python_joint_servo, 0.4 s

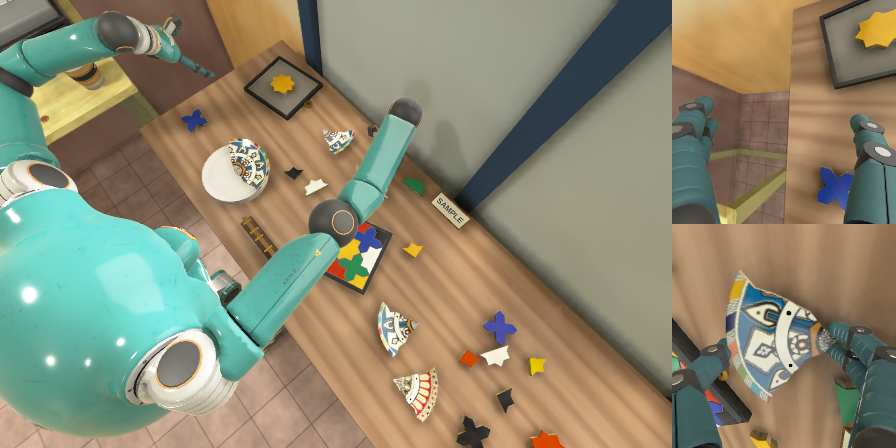R joints 100 23 -44 20 66 -101 27, 640 -163 847, -20 5 -98, 96 -20 -21, 89, tips 0 -55 145, 12 51 147, -12 51 147. L joints 44 88 -10 118 -122 82 -65, 542 433 993, 61 24 -76, -13 -91 -40, 126, tips 0 75 145, 12 -74 147, -12 -74 147. Torso joints 424. Base. Camera 263 -365 1636, 23 23 -94, 66 -75 -3
right.servo_j([1.749, 0.407, -0.775, 0.351, 1.155, -1.759, 0.475])
right.gripper.move(0.089)
right.move_thumb(0.000, -0.055, 0.145)
right.move_index(0.012, 0.051, 0.147)
right.move_middle(-0.012, 0.051, 0.147)
left.servo_j([0.770, 1.542, -0.170, 2.061, -2.129, 1.427, -1.133])
left.gripper.move(0.126)
left.move_thumb(0.000, 0.075, 0.145)
left.move_index(0.012, -0.074, 0.147)
left.move_middle(-0.012, -0.074, 0.147)
torso.move(0.424)
base.move(0.000, 0.000, 0.000)

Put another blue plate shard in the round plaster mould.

right.servo_j([1.666, 0.529, -0.739, 0.724, 1.161, -1.831, 0.658])
right.gripper.move(0.074)
right.move_thumb(0.000, -0.050, 0.146)
right.move_index(0.012, 0.045, 0.147)
right.move_middle(-0.012, 0.045, 0.147)
left.servo_j([0.766, 1.543, -0.168, 2.060, -2.128, 1.424, -1.134])
